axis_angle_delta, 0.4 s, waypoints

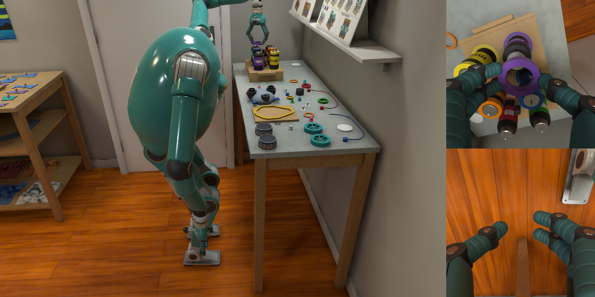R 41 -310 314, -1 -1 -100, -1 100 -1, 30, tips 0 -24 145, 12 23 147, -12 23 147. L 381 490 1035, 1 0 -100, -92 39 -1, 40, tips 0 28 145, 12 -28 146, -12 -29 146. Base. Camera 138 -1322 1435, 1 86 -51, 100 -4 -4

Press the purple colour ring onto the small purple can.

right position: 0.0 -0.1 0.0; rotation: 0.95 -0.30 0.05 0.1; gripper: 2.9; thumb: 0.0 0.0 0.0; index: 0.0 0.0 0.0; middle: 0.0 0.0 0.0
left position: 0.0 -0.2 0.1; rotation: 0.95 0.31 -0.03 0.2; gripper: 2.5; thumb: 0.0 -3.0 -1.3; index: 0.0 2.5 -0.8; middle: 0.0 2.5 -0.8
base: 0.0 -0.1 -0.1
